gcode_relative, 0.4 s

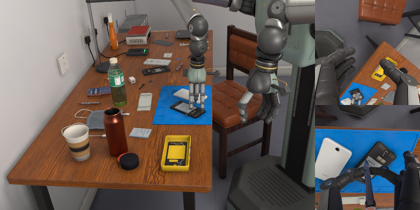R 417 -156 59, 7 -3 -100, 45 89 0, 5, tips 0 -13 129, 23 81 144, 0 10 131, -23 81 144. L 472 292 216, 18 0 -98, 98 -2 18, 52, tips 0 36 145, 23 -34 146, 0 -34 146, -23 -34 146. Base. Camera 1056 971 770, -33 -80 -49, -90 42 -8

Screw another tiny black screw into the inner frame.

T1 G91 G1 X2.4 Y-2.9 Z0.0 A-0.2 B-0.3 C-48.9 S0.0
T2 G91 G1 X0.0 Y0.0 Z0.0 A0.0 B0.0 C0.0 S52.3
